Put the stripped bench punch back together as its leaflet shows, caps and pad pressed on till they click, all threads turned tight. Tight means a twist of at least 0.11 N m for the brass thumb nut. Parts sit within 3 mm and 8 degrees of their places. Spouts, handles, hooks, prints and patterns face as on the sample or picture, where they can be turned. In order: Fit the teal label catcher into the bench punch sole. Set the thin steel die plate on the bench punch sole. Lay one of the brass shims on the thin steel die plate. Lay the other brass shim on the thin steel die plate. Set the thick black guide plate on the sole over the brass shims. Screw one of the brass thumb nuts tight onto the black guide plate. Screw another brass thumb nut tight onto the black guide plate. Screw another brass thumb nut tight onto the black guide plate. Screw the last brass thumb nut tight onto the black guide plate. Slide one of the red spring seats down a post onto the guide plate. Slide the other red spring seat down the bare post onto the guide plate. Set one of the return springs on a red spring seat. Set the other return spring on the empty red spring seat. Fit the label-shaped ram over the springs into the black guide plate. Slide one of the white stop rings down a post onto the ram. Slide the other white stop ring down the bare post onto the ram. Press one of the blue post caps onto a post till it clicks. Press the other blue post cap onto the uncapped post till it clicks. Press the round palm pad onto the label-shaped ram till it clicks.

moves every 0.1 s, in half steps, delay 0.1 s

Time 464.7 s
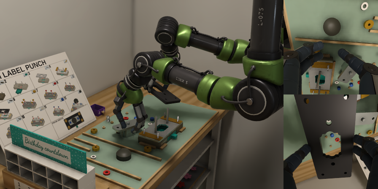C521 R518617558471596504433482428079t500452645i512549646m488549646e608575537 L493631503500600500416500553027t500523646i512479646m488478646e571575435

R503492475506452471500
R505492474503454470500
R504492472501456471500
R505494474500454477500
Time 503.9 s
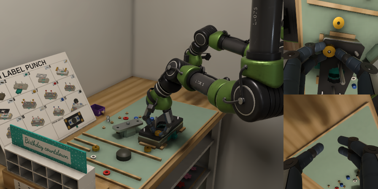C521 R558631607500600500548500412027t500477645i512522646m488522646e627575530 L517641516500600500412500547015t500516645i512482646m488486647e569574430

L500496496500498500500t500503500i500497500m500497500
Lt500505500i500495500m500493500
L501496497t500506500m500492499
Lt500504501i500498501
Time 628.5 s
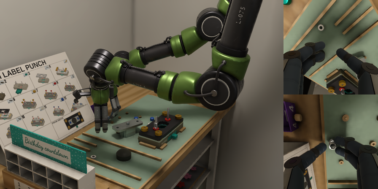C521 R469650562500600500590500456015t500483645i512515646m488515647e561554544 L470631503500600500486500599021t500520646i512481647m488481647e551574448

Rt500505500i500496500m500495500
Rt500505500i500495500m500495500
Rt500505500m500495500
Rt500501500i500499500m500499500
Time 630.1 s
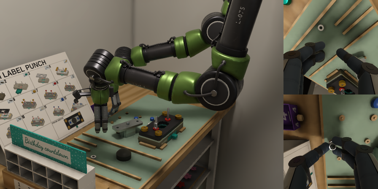C521 R471644562500600500589500455003t500490646i512511647m488510647e566558544 L470631503500600500486500599021t500520646i512481647m488481647e551574448

R613438466i500495498
R629438461
R635438460
R637440459
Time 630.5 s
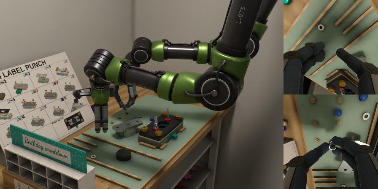C521 R489634556500600500589501455003t500490646i512510647m488510647e588570540 L470631503500600500486500599021t500520646i512481647m488481647e551574448

R637440459
R633442461
R630442463
R614450468
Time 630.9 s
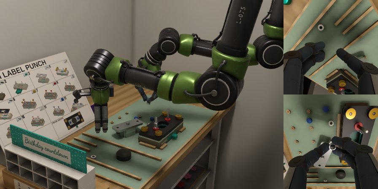C521 R512624550499600500589501455003t500490646i512510647m488510647e611575537 L470631503500600500486500599021t500520646i512481647m488481647e551574448

R596460472
R563484480
R535506488
R514516496
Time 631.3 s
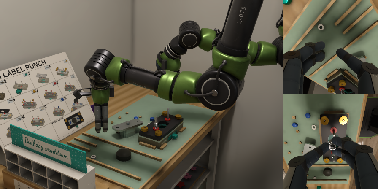C521 R526618546500600500589501455003t500490646i512510647m488510647e627575537 L470631503500600500486500599021t500520646i512481647m488481647e551574448

hold
L502498499
hold
hold
hold
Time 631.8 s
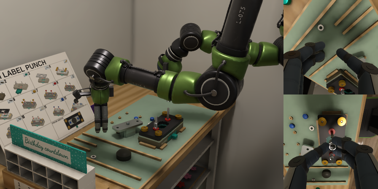C521 R527620545500600500589500455003t500490646i512510647m488510647e629575537 L470631503500600500486500599021t500520646i512481647m488481647e551574448

hold
R499500498
hold
hold
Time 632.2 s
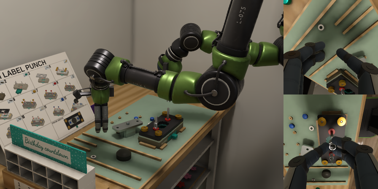C521 R527620545500600500589500455003t500490646i512510647m488510647e629575537 L470631503500600500486500599021t500520646i512481647m488481647e551574448

hold
hold
R504508500502500496500
R504518500502500492500
R503526501502500492500
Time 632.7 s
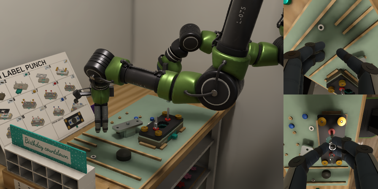C521 R527621545501600501589499455003t500490646i512510647m488510647e628575537 L470630503500600500486500599021t500520646i512481647m488481647e551574448

R501528502
R500526500
R502524499
R502530499
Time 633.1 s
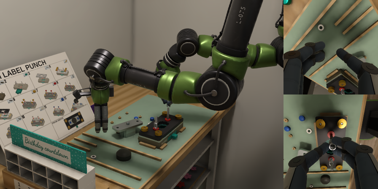C521 R527626545505600501589496455003t500490646i512510647m488510647e627575537 L470631503500600500486500599021t500520646i512481647m488481647e551574448

R503538501
R503546501
R502548499
R502540499
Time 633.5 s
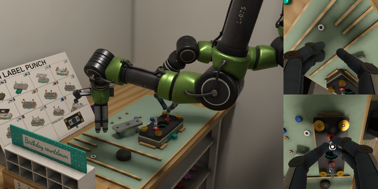C521 R527632545505600501589496455003t500490646i512510647m488510647e627575537 L470631503500600500486500599021t500520646i512481647m488481647e551574448

R502530499
hold
hold
hold
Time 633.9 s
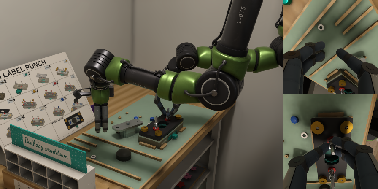C521 R527637545505600501589496455003t500490646i512510647m488510647e627575537 L470631503500600500486500599021t500520646i512481647m488481647e551574448

hold
Rt500502499i500497499m500498500
Rt500499500i500499500m500499500
Rt500498500i500502500m500501500
Rt500498500i500503500m500503500
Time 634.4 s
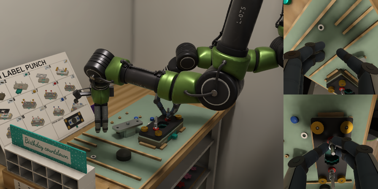C521 R527637545504600501589497455005t500488646i512511647m488510647e627575537 L470631503500600500486500599021t500520646i512481647m488481647e551574448

Rt500497500i500504500m500504500
Rt500493500i500508500m500508500
Ri500506500
hold
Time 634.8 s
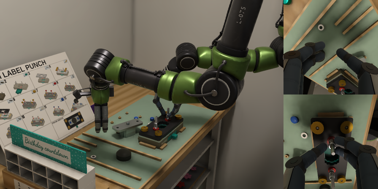C521 R527637545504600501589497455016t500483646i512517647m488516647e627575537 L470631503500600500486500599021t500520646i512481647m488481647e551574448

Ri500501500
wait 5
Lt500503501i500498501m500497501
Lt500516504i500485503m500484504
Lt500532505i500465504m500467504
Lt500546499i500455499m500454499
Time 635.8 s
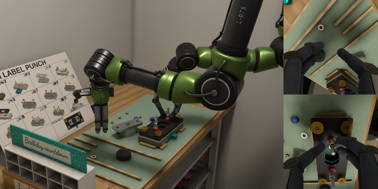C521 R527637545504600501589497455021t500480646i512519647m488519647e627575537 L470631503500600500486500599031t500525647i512477649m488476649e551574448

Lt500537496i500463496m500463496
Lt500524495i500477495m500476495
Li500489497
hold
